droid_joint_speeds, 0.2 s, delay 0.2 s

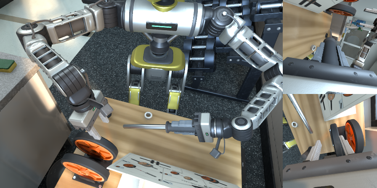R joints 95 43 -85 91 -79 86 -30, 491 -160 223, 4 23 -97, 98 -18 -1, 52. L joints 60 54 -74 96 138 -57 6, 421 88 153, -13 -91 -39, -9 -38 92, 32. Torso joints 409. Base. Camera 773 -6 763, -63 -6 -78, -11 99 1

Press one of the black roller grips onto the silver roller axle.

[0.09, -0.10, -0.09, -0.19, -0.09, 0.23, -0.10, 0.53, -0.75, -0.29, 0.63, -0.61, 0.28, -0.56, -0.59, 0.80, 0.001, 0.000, 0.000, 0.00]
